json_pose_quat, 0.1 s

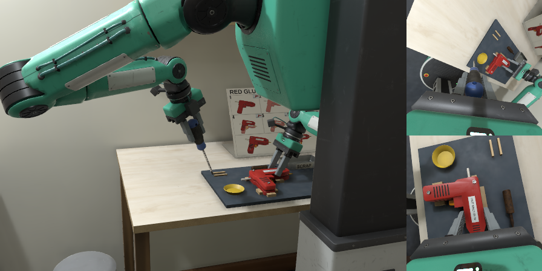R 499 -135 49, 0 42 -91, 100 1 0, 45. L 381 184 236, 16 -39 -91, 39 -82 42, 32. Base. Camera -686 461 562, 92 -26 -29, -27 -96 1
{"right": {"position": [0.499, -0.135, 0.049], "rotation": [0.153, -0.688, -0.693, -0.153], "gripper": 0.045}, "left": {"position": [0.381, 0.184, 0.236], "rotation": [0.212, 0.954, 0.210, 0.035], "gripper": 0.032}, "base": [0.000, 0.000, 0.000]}

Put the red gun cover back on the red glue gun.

{"right": {"position": [0.498, -0.135, 0.047], "rotation": [0.154, -0.688, -0.693, -0.153], "gripper": 0.035}, "left": {"position": [0.381, 0.184, 0.237], "gripper": 0.000}}
